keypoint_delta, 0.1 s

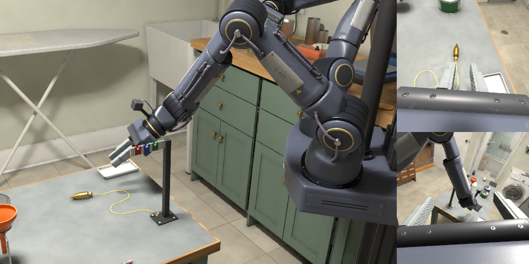R 151 266 1304, -54 22 -81, -82 -36 45, 110. L -195 591 1098, -74 63 -24, -32 -2 95, 26. Camera 689, 2 41 91, 100 -5 0

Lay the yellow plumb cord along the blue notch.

R500500500500500500500500499 L472541492503502488507501489
